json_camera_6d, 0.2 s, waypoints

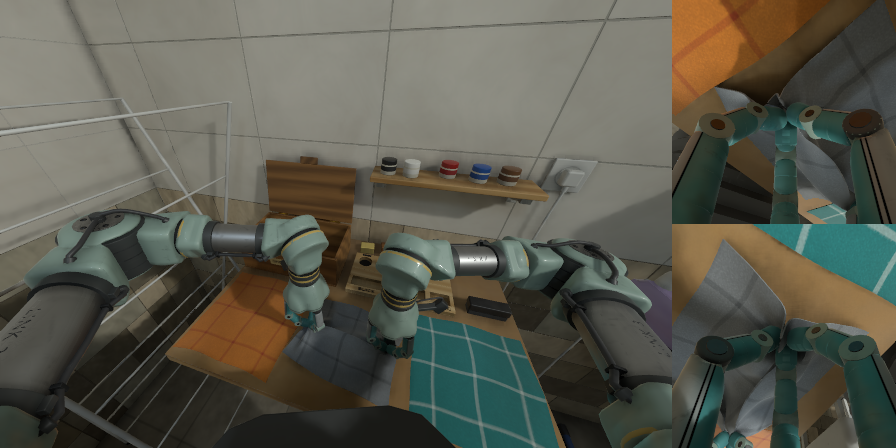R 108 256 478, 0 84 55, -39 50 -77, 1, tips 0 -9 146, 9 6 143, -4 5 146. L -62 228 521, -1 84 54, 39 -50 77, 0, tips 0 11 143, 4 -4 142, -7 -2 142. Base. Head -3 33. Camera 532, 0 -83 -55
{"right": {"position": [0.108, 0.256, 0.478], "rotation": [0.919, 0.217, -0.328, -0.393, 0.501, -0.771], "gripper": 0.001, "thumb": [0.000, -0.009, 0.146], "index": [0.009, 0.006, 0.143], "middle": [-0.004, 0.005, 0.146]}, "left": {"position": [-0.062, 0.228, 0.521], "rotation": [-0.919, -0.219, 0.328, 0.394, -0.498, 0.772], "gripper": 0.000, "thumb": [0.000, 0.011, 0.143], "index": [0.004, -0.004, 0.142], "middle": [-0.007, -0.002, 0.142]}, "base": [0.000, 0.000, 0.000], "head": [-0.058, 0.579]}

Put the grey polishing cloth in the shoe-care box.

{"right": {"position": [0.110, 0.218, 0.462], "rotation": [0.919, 0.215, -0.330, -0.394, 0.497, -0.773], "gripper": 0.026, "thumb": [0.000, 0.017, 0.129], "index": [-0.015, -0.009, 0.123], "middle": [0.025, -0.014, 0.119]}, "left": {"position": [-0.060, 0.189, 0.503], "rotation": [-0.919, -0.217, 0.330, 0.395, -0.491, 0.776], "gripper": 0.014, "thumb": [0.000, -0.007, 0.132], "index": [-0.017, 0.009, 0.124], "middle": [0.017, 0.009, 0.123]}, "base": [0.000, 0.000, 0.000], "head": [-0.058, 0.579]}
